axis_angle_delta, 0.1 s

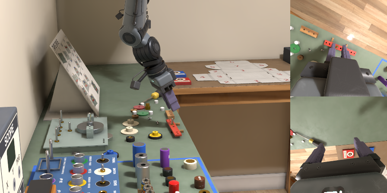R 138 -223 180, 1 3 -100, 6 -100 -3, 94. L 71 337 82, -41 -11 -91, -27 96 0, 22. Base. Camera 267 1793 526, -7 -96 -27, -100 8 -2

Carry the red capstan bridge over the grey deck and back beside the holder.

right position: 0.0 0.0 0.0
left position: 0.0 -0.1 -0.7; rotation: -0.01 0.01 1.00 0.1
base: 0.0 0.0 0.0
